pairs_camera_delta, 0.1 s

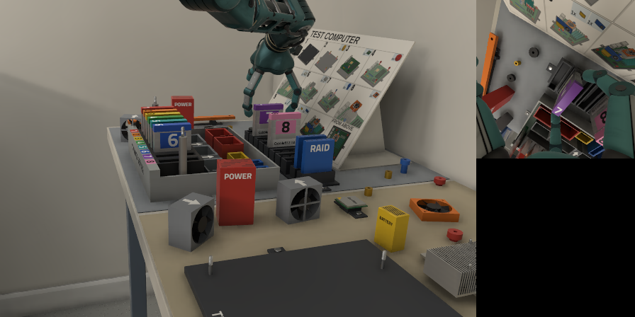R 64 -129 1127, -12 84 53, 31 54 -78, 138, tips 0 -116 131, 50 29 152, -50 29 153. Base. Camera 331, 3 -95 -32

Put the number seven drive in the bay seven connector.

position x=+0 y=+0 z=+0 grip=-7 thumb thumb_x=+0 thumb_y=+0 thumb_z=+1 index index_x=-9 index_y=-5 index_z=+0 middle middle_x=+9 middle_y=-5 middle_z=+0 | base forward=+0 left=+0 turn_left=+0.0
